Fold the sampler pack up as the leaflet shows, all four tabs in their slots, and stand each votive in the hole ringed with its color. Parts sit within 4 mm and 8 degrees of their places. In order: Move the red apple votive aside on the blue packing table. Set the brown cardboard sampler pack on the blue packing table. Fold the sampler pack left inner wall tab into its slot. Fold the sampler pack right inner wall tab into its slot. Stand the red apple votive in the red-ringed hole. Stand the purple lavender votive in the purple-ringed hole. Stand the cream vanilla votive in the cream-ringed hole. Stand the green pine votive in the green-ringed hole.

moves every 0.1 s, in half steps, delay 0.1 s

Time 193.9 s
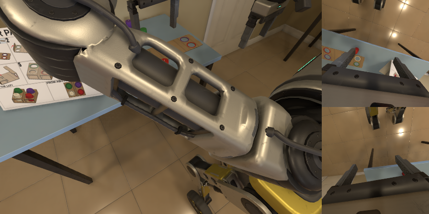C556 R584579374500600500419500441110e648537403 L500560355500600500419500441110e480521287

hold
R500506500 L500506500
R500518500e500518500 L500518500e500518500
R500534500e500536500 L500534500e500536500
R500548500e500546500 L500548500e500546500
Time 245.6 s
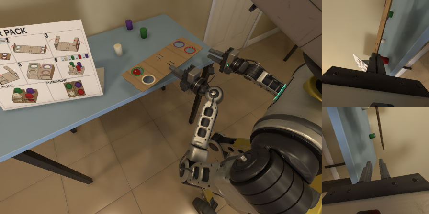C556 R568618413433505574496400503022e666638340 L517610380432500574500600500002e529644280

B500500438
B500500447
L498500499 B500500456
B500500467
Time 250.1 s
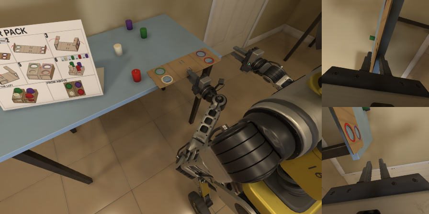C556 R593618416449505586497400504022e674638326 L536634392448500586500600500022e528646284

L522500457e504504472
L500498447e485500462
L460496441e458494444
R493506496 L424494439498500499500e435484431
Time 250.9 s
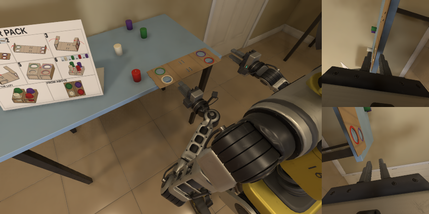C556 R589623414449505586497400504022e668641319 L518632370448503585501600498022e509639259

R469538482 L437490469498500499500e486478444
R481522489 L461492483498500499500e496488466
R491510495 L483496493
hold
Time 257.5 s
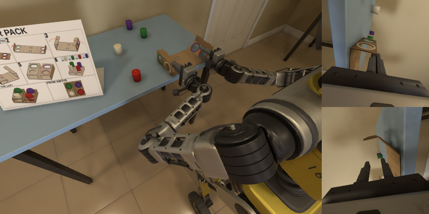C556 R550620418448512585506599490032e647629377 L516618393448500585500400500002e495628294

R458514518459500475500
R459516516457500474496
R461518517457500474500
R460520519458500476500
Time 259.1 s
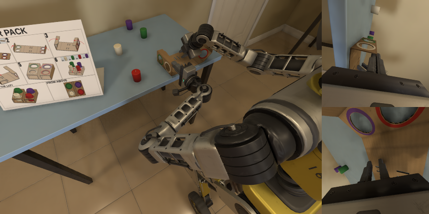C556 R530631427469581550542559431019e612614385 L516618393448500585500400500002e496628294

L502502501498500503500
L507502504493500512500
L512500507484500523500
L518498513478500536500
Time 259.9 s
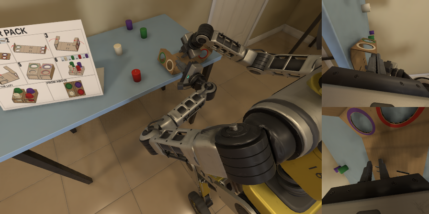C556 R530631427469581550542559431019e612614385 L522618397447500585537410523002e497624303

L525510517469502551500
L525514517469502551500
L523516516470502549500
L520520514470502549500
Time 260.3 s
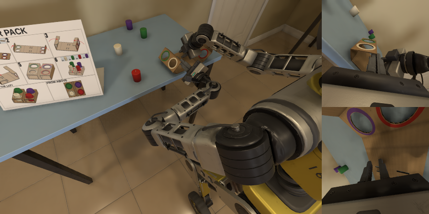C556 R530631427469581550542559431019e612614385 L527621400447500585566437541002e499622310

L518522513469502551500e505482528
L516526512469500551500e505482528
L513526510470500549500
L509524508474500543500
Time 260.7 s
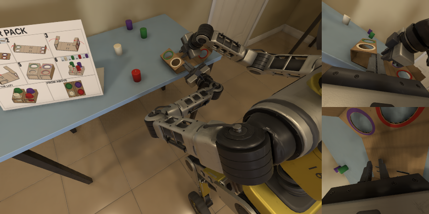C556 R530631427469581550542559431019e612614385 L531626402448500585583475551002e501619315

L506522506478500536500
L502516504485502522500
L501512503
L502508504
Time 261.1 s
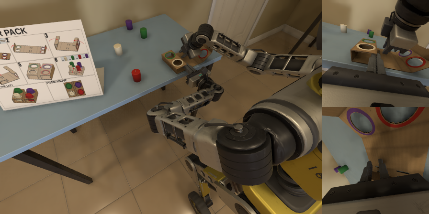C556 R530631427469581550542559431019e612614385 L532629403448500585585500552002e501618317

L506506506
L509506508
L509508508
L502510504
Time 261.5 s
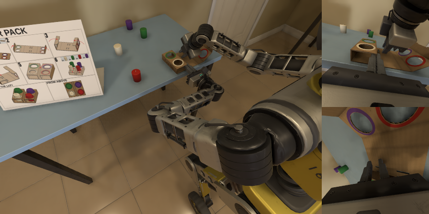C556 R530631427469581550542559431019e612614385 L533630404448500585585500552002e503618318

L500512500
L498512499
hold
hold
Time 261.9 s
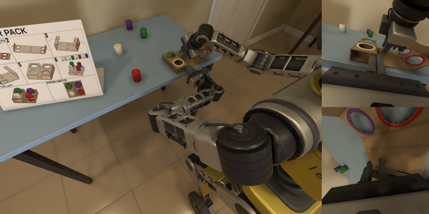C556 R530631427469581550542559431019e612614385 L533630404448500585585501552002e502618317

L498506499501500498512
R503514499 L498502499
R511490497 L502500492
R524464490499502502503 L508496482
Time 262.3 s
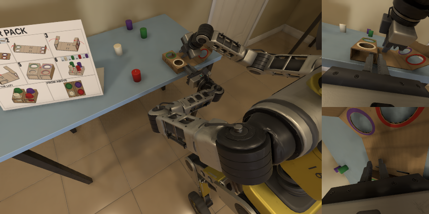C556 R531631427470581550542558431020e613614385 L533630403448500585585500552014e502619317

R552450477502506505500 L521494463
R579458462501510507500 L525486452498500499500
R595468455501510510500 L504472461488500493500
R595472455502512513504 L476458482477500487500e466472495
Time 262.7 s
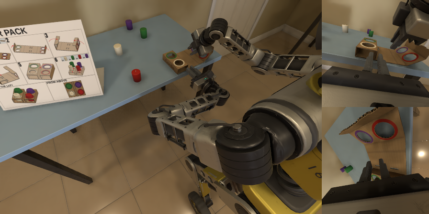C556 R546621420468579552535561429022e624617386 L536627395448504585585500552014e501620315

R583476459502516524500 L462454502470500481500
R567482467503522539500 L461462517461500476500
R545490477507526552500 L468478532456500475500
R524498486508528562500 L475492544456500475500
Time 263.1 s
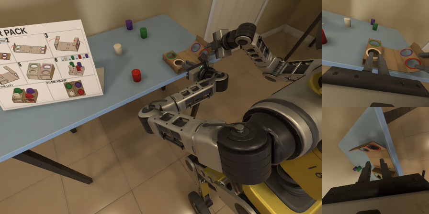C556 R560617413456567560507569428026e640627380 L528619398451535580585500552014e495612316

R514502492508530567500 L480502548456500473500
R512500495508530567503 L481506549456500473500
R511500497508528567500 L480508548457500474500
R513502498507526568500 L481510546457500474500
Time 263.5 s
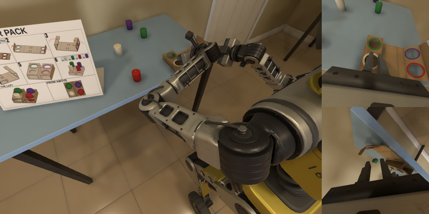C556 R563617412444538574458564435029e651638362 L524620408461567563585500552014e497605324

R516504500504526569500 L483514539463500477500
R520506505500524569500 L485518531470500481500
R524510514494520568500 L490526517482500487500
R529512518489514568500 L497528505
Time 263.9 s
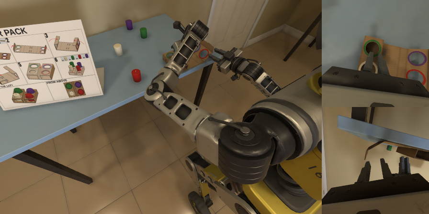C556 R567619413446511584422532446029e654646338 L521624415472584546585500552014e502600330

R528512520489508556500 L501522498
R522510517491504541500
R512506511494502522500
hold
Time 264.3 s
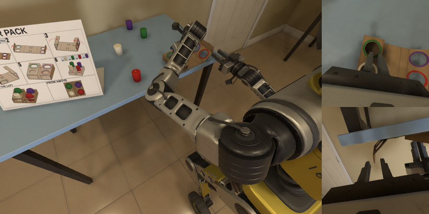C556 R572620416448500585415503448029e652647326 L521625415472584547585499552014e502601330

hold
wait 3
R497498501
hold
R499500502
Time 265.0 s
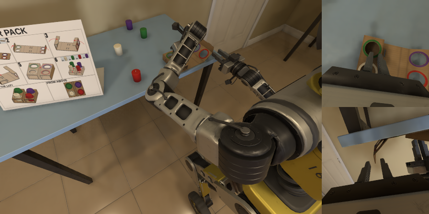C556 R571620416448500586415503448029e652647326 L521625415472584547585499552014e502601330

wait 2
R488500521
R479500541501498498500
R479502541e489500551
R483502530499500497471
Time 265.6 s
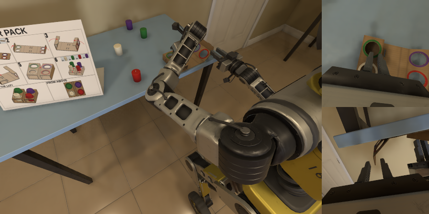C556 R569620422448499585415503448029e649647334 L521625415472584547585499552014e502601330

R489502515
R497500505500500500500
hold
R499500502501500498500
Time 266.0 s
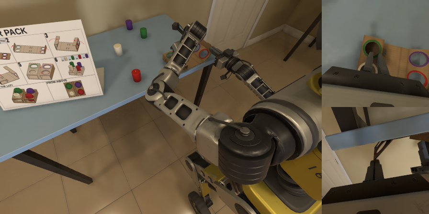C556 R567620424448500585415504448002e648647336 L521625415472584547585499552014e502601330

R497498498506500490500
R493496496515500478500
R488494493521500466500
R484492491526500457500
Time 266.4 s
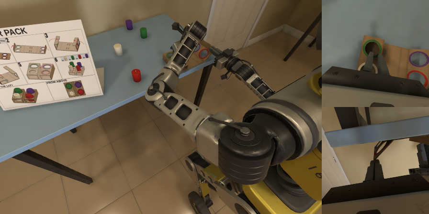C556 R566619424448500585416517448002e649646339 L521625415472584547585499552014e502601330

R483492490528500454500
R483494490528500454500
R482496492528500454500
R482498492528500454500
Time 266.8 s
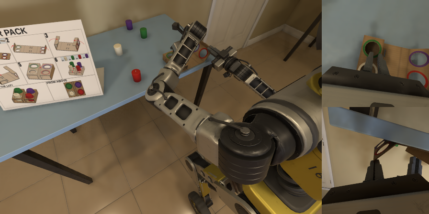C556 R563618421448500585428553456002e651645345 L521625415472584547585499552014e502601330

R482500492528500454500e510486540
R482500492528498454500e509486542
R482502492528498451500e505488535
R482504492528500454500e501488531
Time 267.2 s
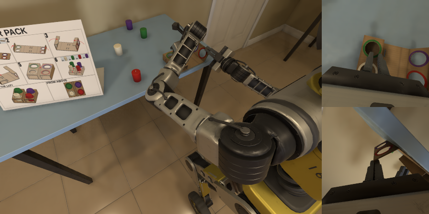C556 R559617419448500585452582471002e652642353 L521625415472584547585499552014e502601330

R482506492528500454500e501486531
R483506493528500454500e499488530
R483508493527500453500
R483508493527500453500
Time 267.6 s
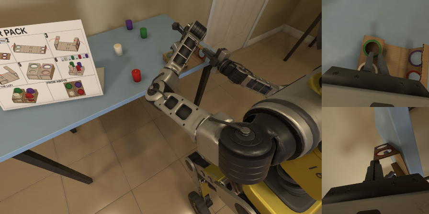C556 R555618417448500585483598490002e652640359 L521625415472584547585499552014e502601330

R480504491529500452500
R476500489529500452500
R473498487527500453500
R473500487528498454500
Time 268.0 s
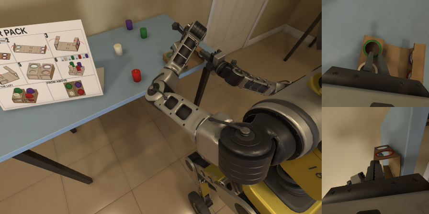C556 R551618414448500585518598511002e648638364 L521625415472584547585499552014e502601330

R473504487528498454500
R473506487529498452500
R473508487529500452500
R475510488529500452500
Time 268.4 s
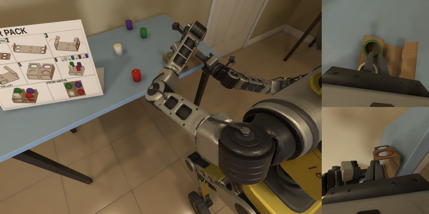C556 R546619411448500585550581530002e644636368 L521625415472584547585499552014e502601330

R476512489528498454500
R478516490528498454500e484486521
R478518490529500452500
R480522491529500452500
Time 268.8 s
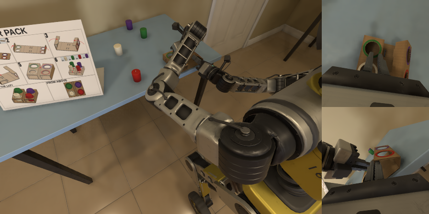C556 R541623408448500585573552545002e640634371 L521625415472584547585499552014e502601330

R483524493528498454500
R487524495528498454500
R489522496525500459500
R492518498520500465500
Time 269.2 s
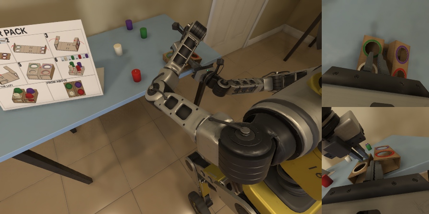C556 R539627407448500585584514552002e638632373 L521625415472584547585499552014e502601330

R496514500512500479500
R497512501
R494508499
R492504498
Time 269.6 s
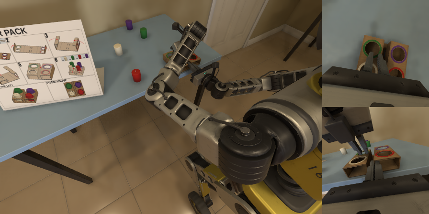C556 R538630406448500585585500552002e637632374 L521625415472584547585499552014e502601330

R490504497
R490504497
R496506500
R499510502
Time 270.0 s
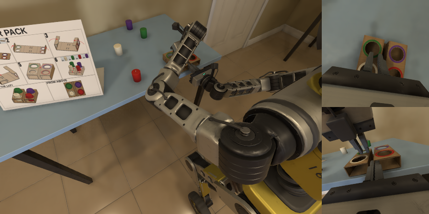C556 R537630406448500586586500552002e636633373 L521625415472584547585499552014e502601330

hold
hold
R501504503500498500512
R502500501
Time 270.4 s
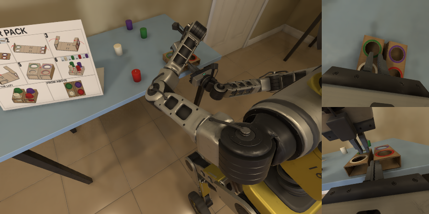C556 R537630406448500585585500552004e636632373 L521625415472583547585499552014e502601329

R507498495
R512494484
R522494464
R531488453500500500506 L499512497497500501506
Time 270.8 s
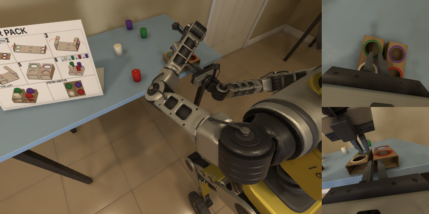C556 R540629402447500585585500553014e639633372 L521625415472584547585499552014e502601330

R529466461e514500499 L501492494
R523442479500502500503e506492510 L507470488498502499511
R525434505496502500500e505486519 L517448478503510499500
R531444531492504498505e514480524 L529448466506522501514
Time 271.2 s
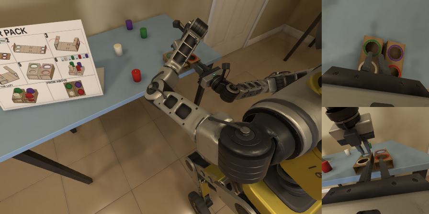C556 R546619397448501585585500552023e641632374 L523619412474584548587499549025e501599329

R540468567487508495500 L541468456512538500500
R551490593483510493505 L547490449516548500509
R555500607482510492500 L552502444518552501500
R556500608479510493504 L555504444516554500509
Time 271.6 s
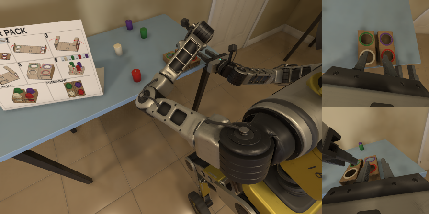C556 R556615415454513588588502547033e650625380 L532615402491577563598496519042e492603320

R556500608479510493500 L556504442516556500500
R555502607481510494505 L556504442516554500509
R555502607482510492500 L557504440516554500500e475524442
R557502606480510491505 L554504441516552500504
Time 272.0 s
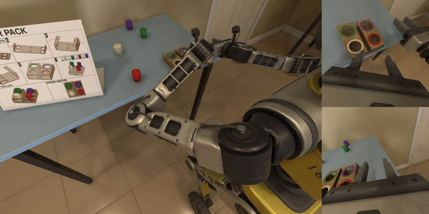C556 R567615438461529588592503540042e659616386 L544615389517569570598497478060e486608308

R557500606479510493500 L543502453513542501500
R555502605479510493505 L529502468509530500500
R555502605480510491500 L516502484504516500500
R556502603482510492505
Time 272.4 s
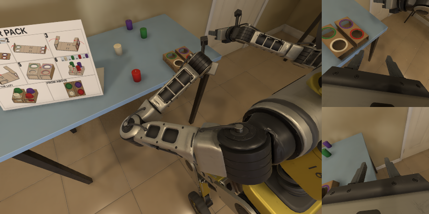C556 R579616461470544585595503532052e662607390 L551616382533564569590500456064e483609301

R556500603481510494500
R556500603481510494505
R555500602480510491500
R552502599482510492500
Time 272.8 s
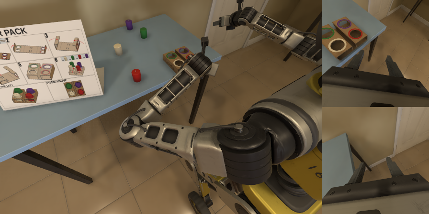C556 R591616483479557579597502525062e657599395 L551616382533564569590500456064e483609301

R542500579485508494500
R529502553490504494500
R515502527
R502502508499502497503
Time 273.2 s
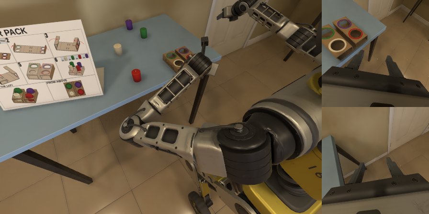C556 R598616496484564575598500521062e650594399 L551616382533564569590500456064e483609301

hold
R498500499500500500500
hold
hold
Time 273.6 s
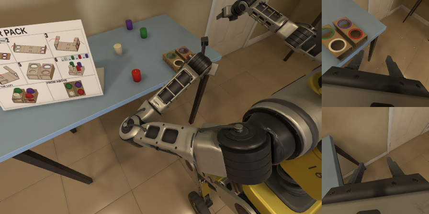C556 R598616496484564575598500521065e650594399 L551616382533564569590500456064e483609301

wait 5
B502500503
B508500513
R500502500 B517500527
R497502501 L497502501 B525501541
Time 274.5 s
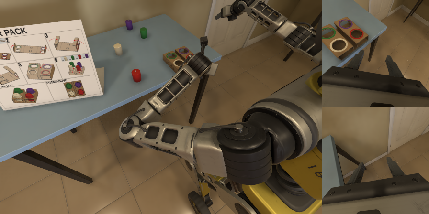C556 R592615498482564574597500523065e644594404 L548615382531564570591500459064e481609299

R494502501 B533502553
L498500499 B539502562
B543503569
B545503574
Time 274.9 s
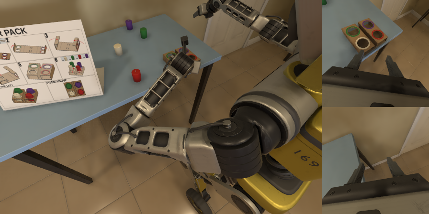C556 R549616506470564570592500539065e613594423 L525616385520564574597500474064e472609292

R499498499 L499500499 B546503575
B545503573
B542503569
B537503562
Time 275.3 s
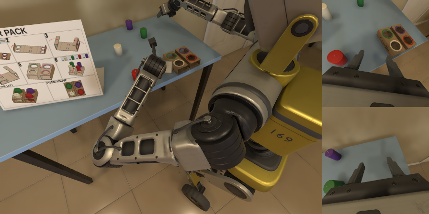C556 R491616507456565562581500558065e572594439 L494616383503564576600500496064e463609280

B532502552
B525501540
R503500501 B516500526
L503498501 B507500512
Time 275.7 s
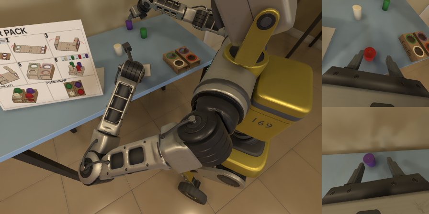C556 R453616500447565555572500569065e548594444 L474616378492564576599500510064e459609273

R508498502 L504498503
hold
hold
R497500499
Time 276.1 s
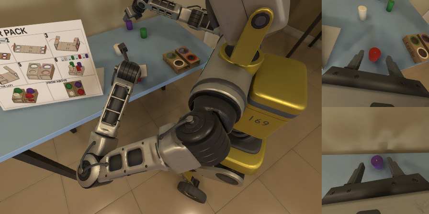C556 R452616499447564555572500570065e548594445 L473616378491564576599500511064e459609273

hold
hold
hold
L499512507
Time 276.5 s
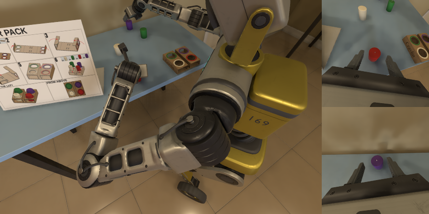C556 R452616499447564555572500570065e547594445 L473616378491564576599500511064e459609273

L498524517500498500500
L497534524
L498534526
L496526522
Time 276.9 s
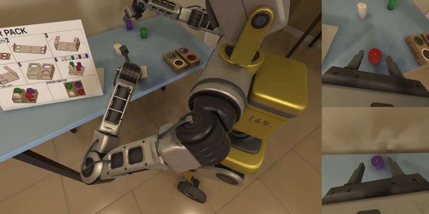C556 R451616499447564555572500570065e547594445 L473622382491564576599500512064e460612276

L497514515500498500470
L498506508
L501502502500500500500
hold
